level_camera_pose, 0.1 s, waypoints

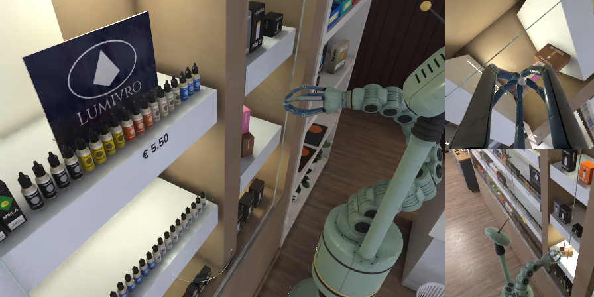R 248 623 1052, -88 28 39, -41 -2 -91, 15, tips 0 -9 189, 13 -4 192, 11 15 192, -8 11 189, -10 -3 189. Camera 2046, 0 63 78, 100 0 0
R562656513412528539459498409015t500500500i500500500m500500500r500500500l500500500

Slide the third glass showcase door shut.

R571656528414530541456497410066t500534481i445525457m458449453r538455461l546524468
